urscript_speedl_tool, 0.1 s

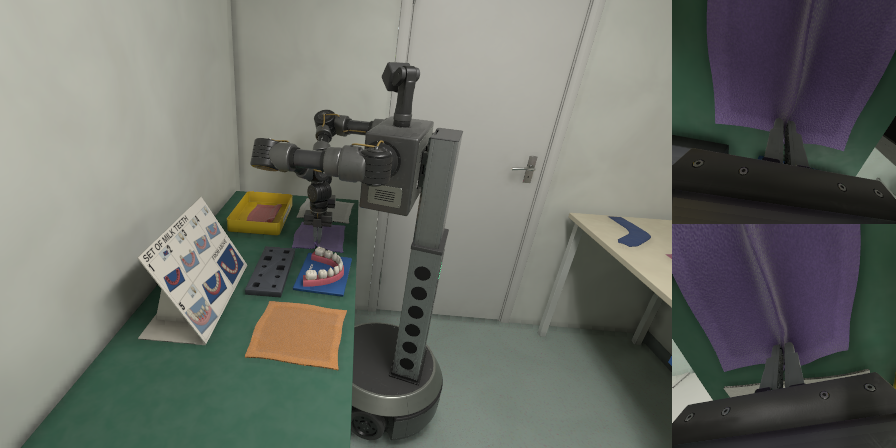R -22 754 1629, 0 100 0, -100 0 7, 4. L -34 754 1441, 0 100 0, 100 0 -7, 4. Base. Camera 1588, 2 43 90, 100 -6 0

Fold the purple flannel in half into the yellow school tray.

speedl(in_tool([0.007, -0.005, -0.074, 0.00, 0.00, 0.00]), a=5) # right
rq_move(249) # right
speedl(in_tool([0.003, -0.007, -0.074, 0.00, 0.00, 0.00]), a=5) # left
rq_move(249) # left
set_base([0.000, 0.000, 0.00])
